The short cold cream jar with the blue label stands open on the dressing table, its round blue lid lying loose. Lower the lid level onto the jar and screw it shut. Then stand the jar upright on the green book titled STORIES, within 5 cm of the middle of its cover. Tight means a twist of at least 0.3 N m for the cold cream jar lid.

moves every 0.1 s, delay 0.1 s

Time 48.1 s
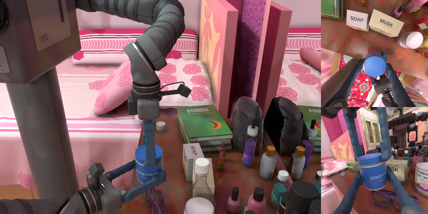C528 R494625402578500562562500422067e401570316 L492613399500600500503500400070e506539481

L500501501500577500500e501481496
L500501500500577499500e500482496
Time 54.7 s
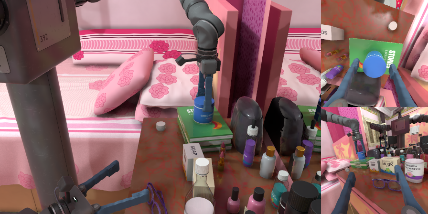C528 R481625391578500562562500422124e394561311 L537617478500600500491500600096e506514546

L499476500500500499506
L496462501499500496500
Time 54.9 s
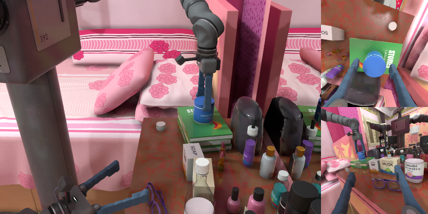C528 R481625391578500562562500422124e394561311 L537615478500600500491500600096e506513547

L490454503497500492516
L485454505496500487500
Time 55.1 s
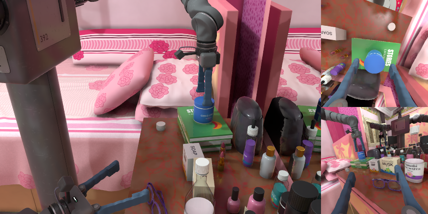C528 R481625391578500562562500422124e394561311 L536609479502600499491501600096e505510548

L480459506495500483520
L479465506494500481500
